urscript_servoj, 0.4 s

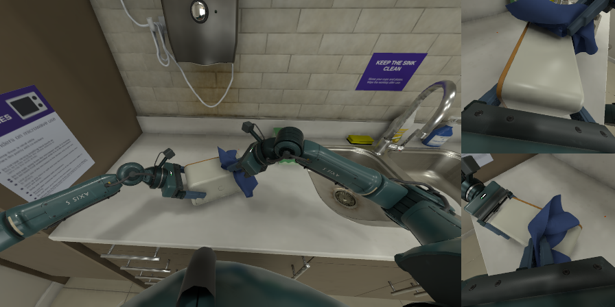R joints 48 44 -51 121 -119 65 8, 469 -73 135, 43 57 -71, 81 -58 2, 9. L joints 57 47 -74 102 -80 38 -42, 476 49 63, 19 -80 -57, -97 -23 0, 100. Torso joints 458. Base. Head -9 40. Camera 112 -12 495, 76 -11 -64, -15 -99 0
servoj([0.8443, 0.7739, -0.8909, 2.1035, -2.0802, 1.1345, 0.1389]) # right
rq_move(234) # right
servoj([0.9872, 0.8153, -1.2936, 1.7716, -1.3942, 0.6551, -0.7381]) # left
rq_move(24) # left
set_torso([0.458])
set_base([0.000, 0.000, 0.0000])
set_head([-0.1497, 0.6998])

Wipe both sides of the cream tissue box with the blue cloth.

servoj([0.8390, 0.7833, -0.8915, 2.0826, -2.0533, 1.1317, 0.1122]) # right
rq_move(240) # right
servoj([0.9911, 0.8155, -1.2951, 1.7722, -1.3968, 0.6578, -0.7316]) # left
rq_move(38) # left
set_base([0.000, 0.000, 0.0001])
set_head([-0.1477, 0.6988])
